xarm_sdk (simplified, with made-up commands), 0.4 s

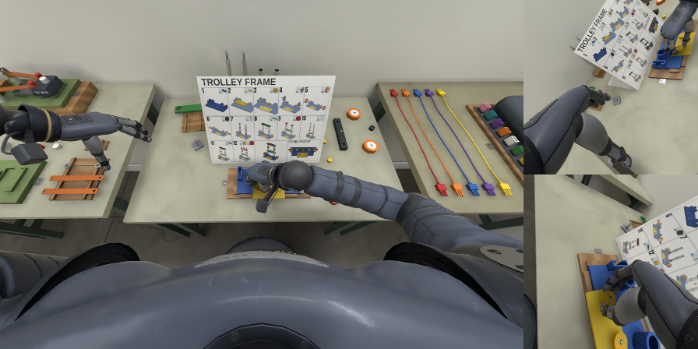R 354 11 45, -1 0 -100, 65 76 0, 20, tips 14 29 124, 24 62 125, 7 65 125, -10 42 56, -22 42 51. L 379 350 223, 0 0 -100, -77 64 0, 96, tips 15 12 123, 21 -106 124, 4 -106 125, -13 -107 122, -28 -104 102. Base. Head 0 63. Camera 113 0 614, 45 0 -89, 0 -100 0
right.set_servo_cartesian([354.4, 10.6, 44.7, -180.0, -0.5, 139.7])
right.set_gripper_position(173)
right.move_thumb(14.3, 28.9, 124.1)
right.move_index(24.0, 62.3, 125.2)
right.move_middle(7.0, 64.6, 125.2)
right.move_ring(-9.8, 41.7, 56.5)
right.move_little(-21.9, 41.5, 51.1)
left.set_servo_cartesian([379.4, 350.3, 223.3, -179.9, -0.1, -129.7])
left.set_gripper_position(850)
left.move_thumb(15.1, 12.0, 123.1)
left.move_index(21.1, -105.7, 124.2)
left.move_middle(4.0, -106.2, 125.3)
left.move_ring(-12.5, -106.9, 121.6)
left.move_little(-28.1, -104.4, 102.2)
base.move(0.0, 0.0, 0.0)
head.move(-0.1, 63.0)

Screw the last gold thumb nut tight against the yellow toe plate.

right.set_servo_cartesian([356.1, 9.2, 43.5, -179.8, 0.2, 154.7])
right.set_gripper_position(260)
right.move_thumb(15.3, 24.7, 124.1)
right.move_index(24.8, 69.0, 125.2)
right.move_middle(6.2, 69.8, 124.5)
right.move_ring(-9.9, 41.3, 56.9)
right.move_little(-21.6, 41.4, 51.3)
left.set_servo_cartesian([379.9, 350.0, 223.2, -180.0, -0.1, -129.7])
